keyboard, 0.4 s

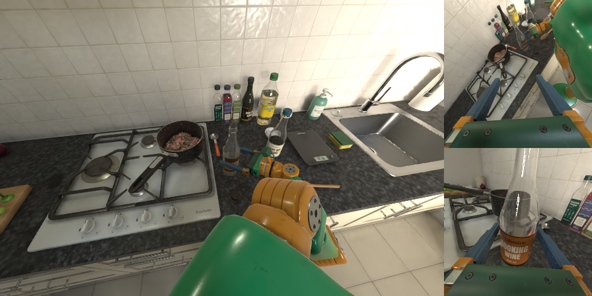R 27 454 378, -84 18 50, 51 -1 86, 80. L -211 156 -15, 28 67 69, 74 31 -60, 80. Camera 1463, 0 74 67, 100 0 0

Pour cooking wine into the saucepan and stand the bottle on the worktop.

R> a9 f2 w7
